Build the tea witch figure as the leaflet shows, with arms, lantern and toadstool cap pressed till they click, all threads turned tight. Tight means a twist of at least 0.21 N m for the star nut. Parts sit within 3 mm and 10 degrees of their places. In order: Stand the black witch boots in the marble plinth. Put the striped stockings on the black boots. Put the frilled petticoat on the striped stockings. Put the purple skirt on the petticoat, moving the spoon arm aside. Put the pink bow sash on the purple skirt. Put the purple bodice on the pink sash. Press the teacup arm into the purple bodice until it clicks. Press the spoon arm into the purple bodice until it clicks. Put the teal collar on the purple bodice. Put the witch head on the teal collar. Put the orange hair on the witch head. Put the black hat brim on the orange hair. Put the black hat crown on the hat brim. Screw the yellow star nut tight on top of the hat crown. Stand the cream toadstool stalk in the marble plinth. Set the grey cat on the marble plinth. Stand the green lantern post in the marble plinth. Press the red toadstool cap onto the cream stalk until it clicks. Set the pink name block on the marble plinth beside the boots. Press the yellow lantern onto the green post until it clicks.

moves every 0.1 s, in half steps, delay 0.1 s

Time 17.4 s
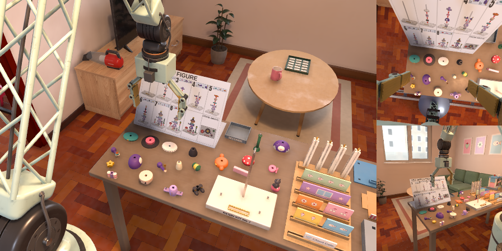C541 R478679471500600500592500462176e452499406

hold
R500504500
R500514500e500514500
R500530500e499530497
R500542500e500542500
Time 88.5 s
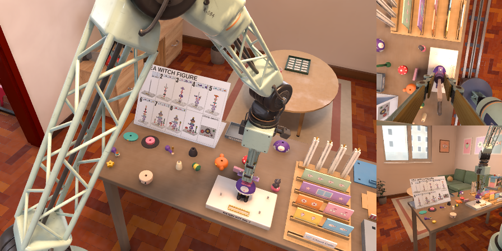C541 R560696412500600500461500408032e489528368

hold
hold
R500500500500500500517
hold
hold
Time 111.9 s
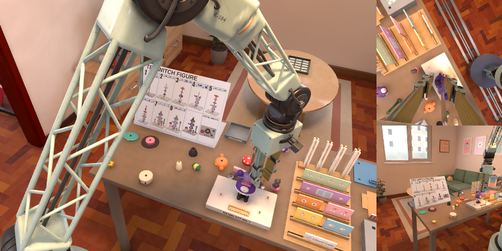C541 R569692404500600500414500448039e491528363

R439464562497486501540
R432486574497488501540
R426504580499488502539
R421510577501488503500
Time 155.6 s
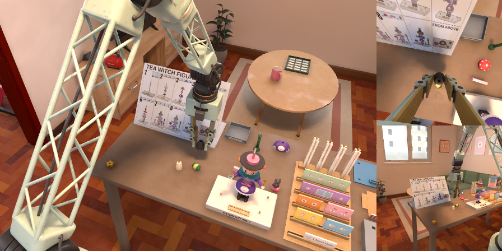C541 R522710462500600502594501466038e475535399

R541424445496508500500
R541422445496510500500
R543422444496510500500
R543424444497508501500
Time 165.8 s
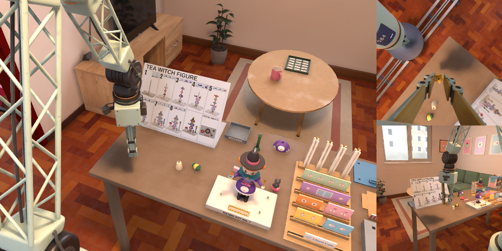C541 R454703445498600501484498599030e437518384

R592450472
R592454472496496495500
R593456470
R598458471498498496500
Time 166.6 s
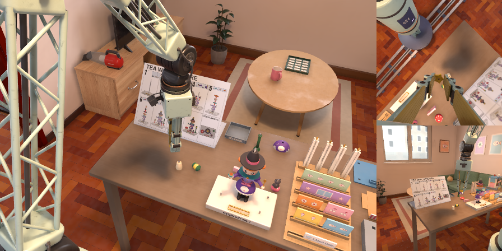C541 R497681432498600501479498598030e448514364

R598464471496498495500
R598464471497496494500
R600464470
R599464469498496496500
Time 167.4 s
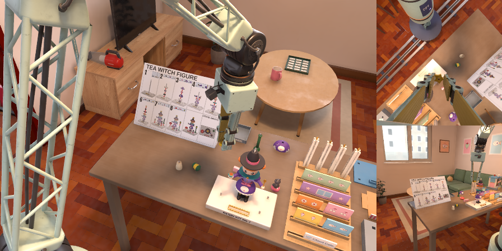C541 R536666420498600501474498597030e461515358

R595466471498498496500
R581470475498498496500
R559480481498498496500
R535490490498498496500
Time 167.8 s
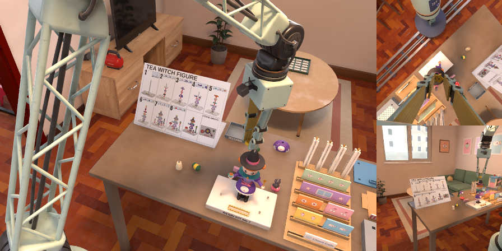C541 R557657414498600501472499596030e469517357

R516496496
hold
hold
hold
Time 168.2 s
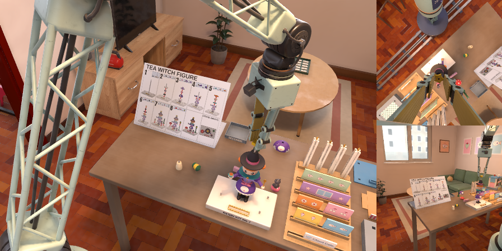C541 R560657413500600500471500596030e471518357

R500506500
R499514502
R499516502
R500514500
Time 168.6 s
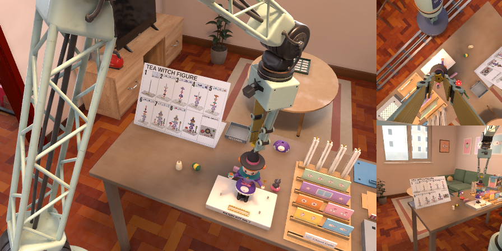C541 R560659413500600500471500596030e471518358

R500512500
R500512500
R500512500
R500512500
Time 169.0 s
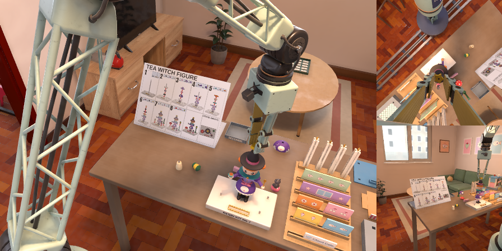C541 R560661413500600499471501596030e472519358

hold
hold
hold
R499500502502528501490
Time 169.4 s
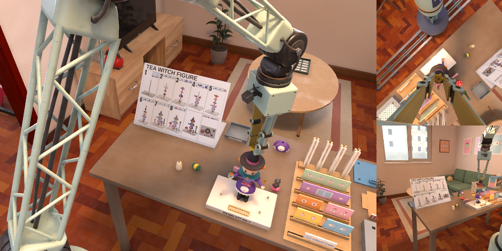C541 R560662413500600499471501596030e473519359

R502502501502556501500
R502502501500572500500
R502502501501578498500
R502502501501580498500
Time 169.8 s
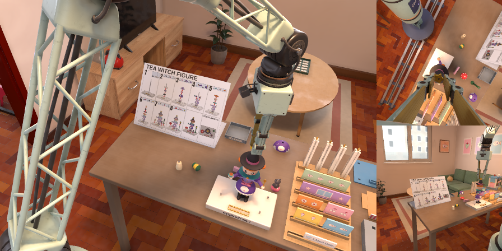C541 R560662413500600499513501599029e473519359

R502502501500582500500
R500502500501582498500
R500502500501582498500
R500502500500580500500
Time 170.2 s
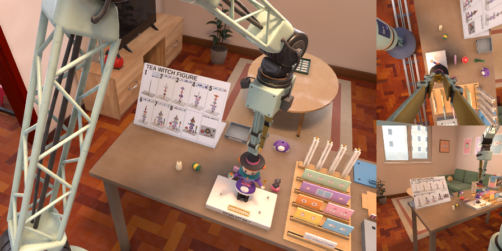C541 R560662412500600499569500573029e473519359

R500502500502580501500
R500502500502580501500
R500502500500580500500
R500502500500580500500
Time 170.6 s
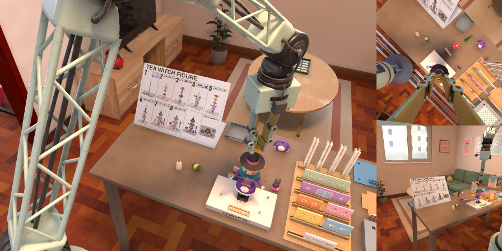C541 R560662412500600500596500528029e473519359

R500502500503582499500
R500502500501580498500
R500502500500580500500
R500502500500580500500
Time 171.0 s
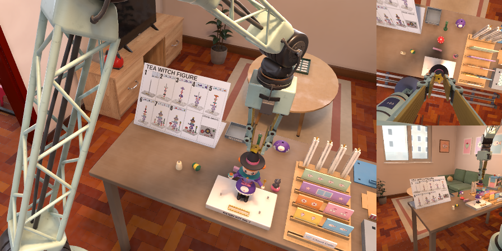C541 R560662412500600500592500460029e473519358

R500502500500580500500
R500502500500580500500
R499502502500582500500
R499502502500580500500
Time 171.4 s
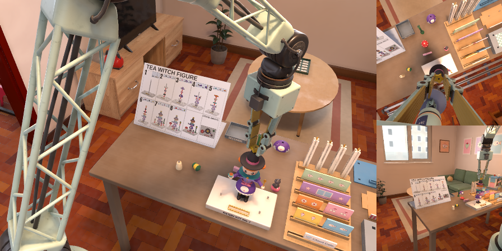C541 R560663412500600500552500414029e473519358

R499502502500580500500
R499502502500580500500
R499502502500580500500
R499502502500580500500
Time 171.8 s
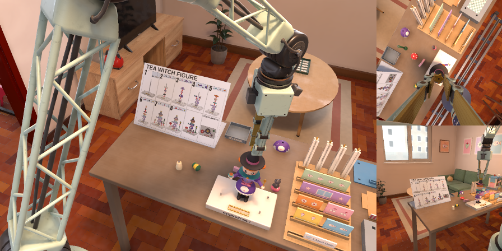C541 R560663412500600500493500400029e473519358

R499502502500580500500
R499502502500582500500
R499502502500582500500
R499502502500580500500
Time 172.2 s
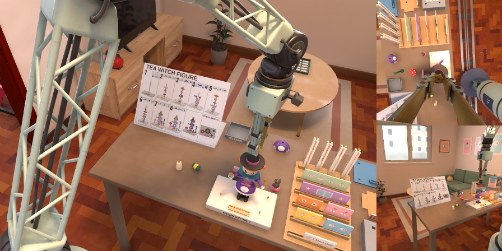C541 R560663412500600500442500418029e473519358

R499502502500580500500
R499502502500580500500
R499502502500580500500
R499502502500580500500
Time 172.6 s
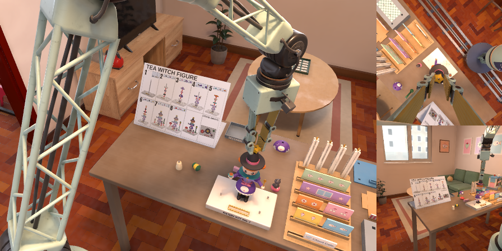C541 R560663412500600500406500467029e473519358

R499502502500580500500
R499502502500580500500
R501502503500578500500
R501502503500574500500
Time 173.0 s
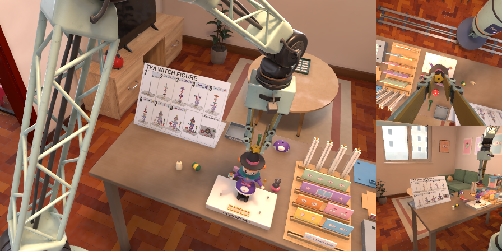C541 R560663412500600500406500534029e473519358

R499502502500560500500
R499502502500532500500
hold
hold
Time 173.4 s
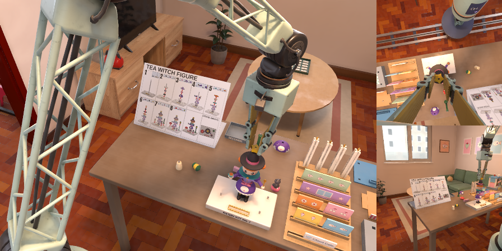C541 R560663413500600500424500565029e473519358

R499502502500498500514
hold
hold
hold
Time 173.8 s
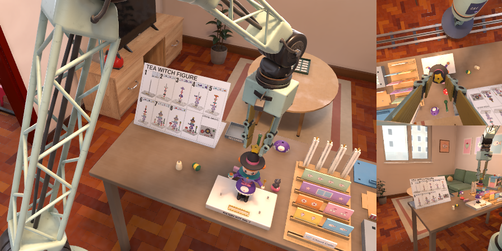C541 R560663413500600500424500564044e473519359

hold
R501498498500480500500
R502498497500454500500
R502500497500434500500
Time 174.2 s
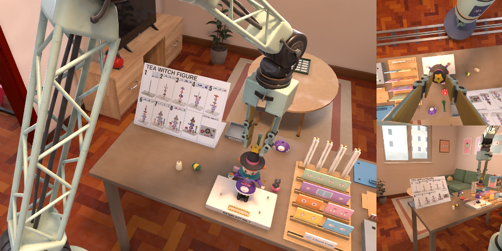C541 R560663413500600500417500556044e473519359

R503502499500424500500
R500500500500422500500
R500500500500420500500
R500500500500420500500
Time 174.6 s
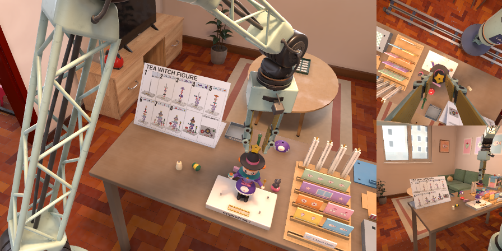C541 R560663412500600500400500502044e473519358

R500500500500420500500
R500500500500420500500
R500500500500422500500
R500500500500422500500
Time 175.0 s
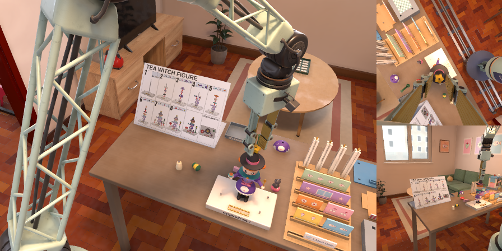C541 R560663412500600500417500444044e473519358

R500500500500420500500
R500500500500420500500
R500500500500420500500
R500500500500420500500
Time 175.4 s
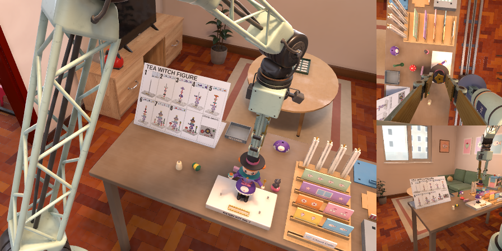C541 R560663412500600500464500407044e473519358

R500500500500420500500
R500500500500422500500
R500500500500422500500
R500500500500420500500
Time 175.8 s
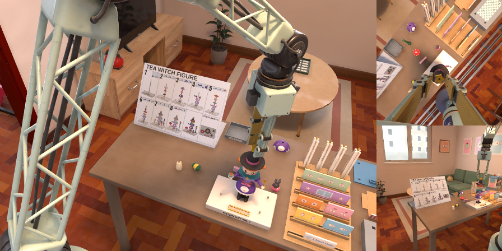C541 R560663412500600500517500401043e473519358

R500500500500420500500
R500500500500420500500
R500500500500422500500
R500500500500422500500
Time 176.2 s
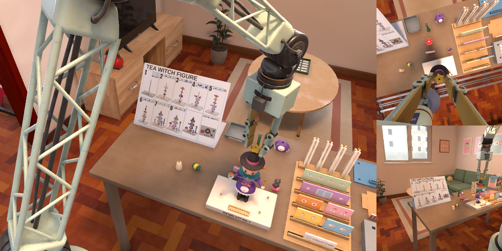C541 R560663412500600500571500429043e473519358

R500500500500420500500
R500502500500420500500
R500500500500422500500
R500500500500420500500
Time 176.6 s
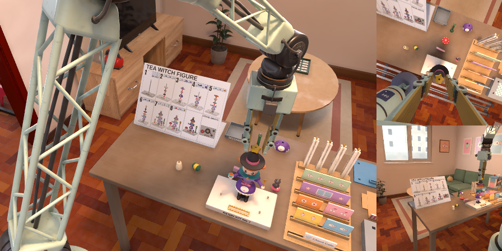C541 R560663412500600500599500490043e473519359

R500500500500420500500
R500500500500420500500
R500500500501420498500
R500500500501420498500
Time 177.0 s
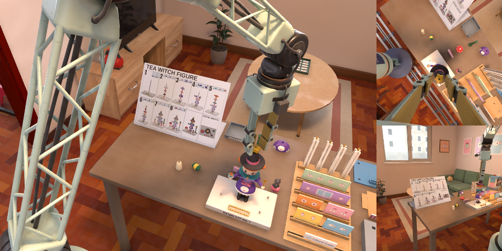C541 R560663412500600500587500549044e473519359

R500500500500422500500
R500500500500422500500
R500500500500420500500
R499498497500420500500
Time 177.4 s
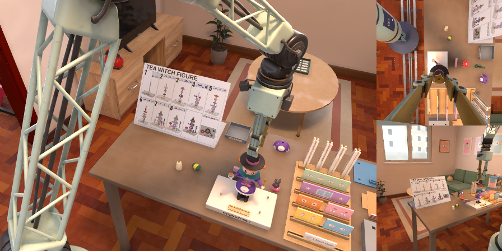C541 R560663412500600500544500590044e473519358

R501500498500422500500
R501500498500428500500
R500500500500436500500
R500500500500460500500
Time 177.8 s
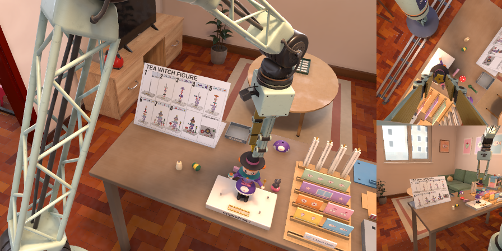C541 R560663412500600500488500599044e473519358

R500500500500486500500
hold
hold
R500500500500500500478
hold
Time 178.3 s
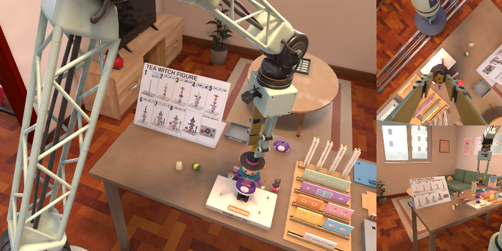C541 R560663412500600500476500597043e473519358

hold
hold
hold
hold
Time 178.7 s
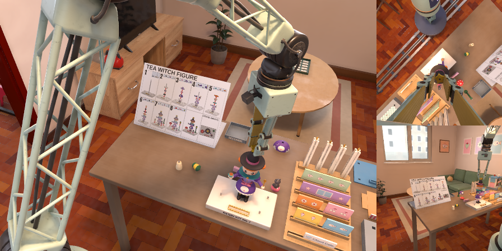C541 R560663412500600500476500597029e473519358

R500500500500514500500
R499500502500540500500
R499500502500560500500
R499500502500572500500
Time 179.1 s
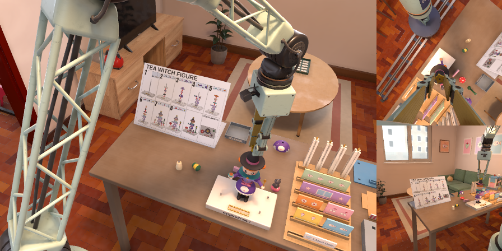C541 R560663412500600500495500600029e473519358

R499500502500580500500
R499500502500580500500
R499500502500580500500
R499500502500580500500
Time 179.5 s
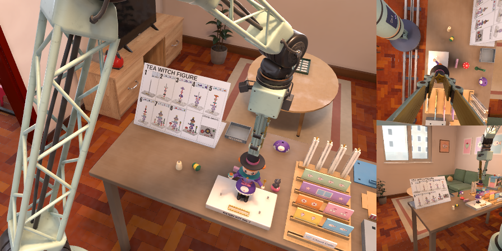C541 R560663412500600500552500586029e473519358

R499500502500580500500
R499500502500580500500
R499500502500580500500
R499500502500580500500
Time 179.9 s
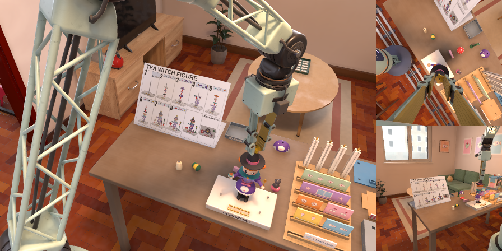C541 R560663412500600500588500547029e473519358

R501500503500580500500
R501500503500580500500
R501500503500580500500
R501500503502580501500
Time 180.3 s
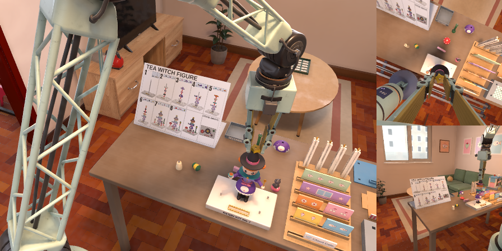C541 R560663412500600500598500480029e473519358

R501500503502580501500
R501500503500580500500
R501500503500580500500
R501500503502580501500
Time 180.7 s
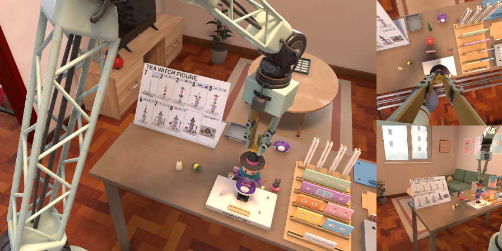C541 R560663413500600499574499433029e473519359

R502500501502580501500
R502500501500578500500
R502500501501578498500
R502500501501580498500
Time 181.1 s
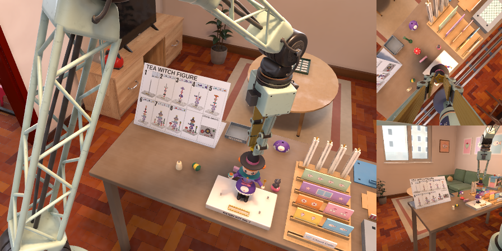C541 R560663413500600499515499401029e473519359

R502500501501580498500
R502500501500580500500
R502500501500580500500
R500500500501580498500
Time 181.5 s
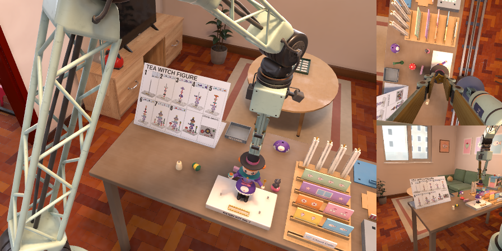C541 R560663413500600499455499411029e474519359

R500500500501580498500
R500500500500580500500
R500500500502580501500
R500500500503580499500
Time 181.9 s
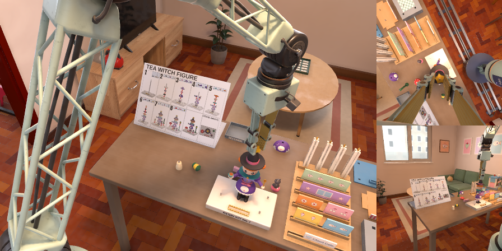C541 R560663412500600499412500453029e474519359

R500500500500580500500
R500500500500580500500
R500500500501580498500
R500500500501580498500
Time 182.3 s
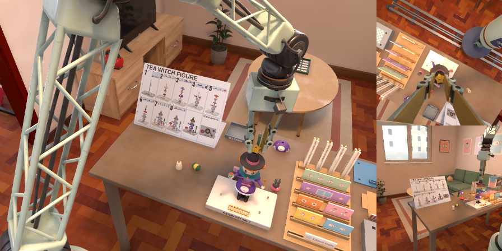C541 R560663412500600499401500512029e474519359

R500500500501574498500
R500500500501568498500
R500500500501548498500
R500500500500522500500
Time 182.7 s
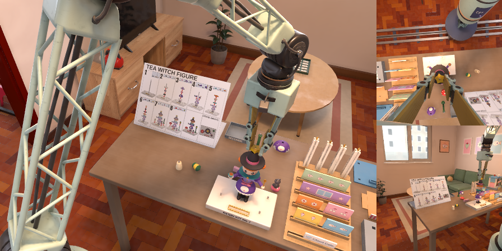C541 R560663412500600500421500561029e474519359

hold
hold
R499500502500498500514
hold
hold
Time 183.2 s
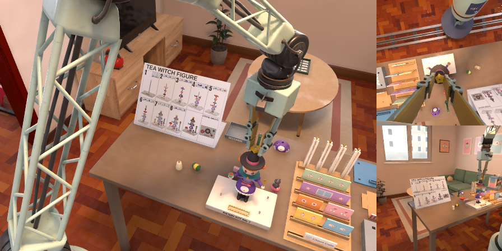C541 R560663412500600500424500565029e474519359

R500500500
R500500500500494500500
R500500500500470500500
R497500501500446500500
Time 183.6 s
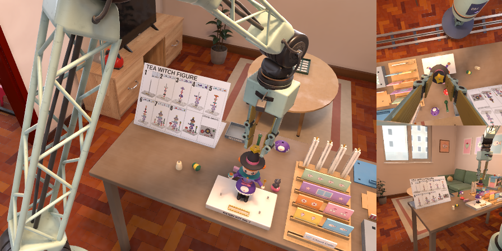C541 R560663412500600500423500563044e474519359

R497500501500430500500
R499500502500422500500
R500500500500420500500
R500500500500420500500
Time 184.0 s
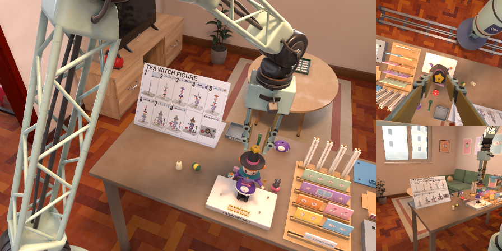C541 R560663412500600500402500519044e473519359

R501500498500420500500
R500500500500420500500
R500500500500422500500
R500500500500422500500
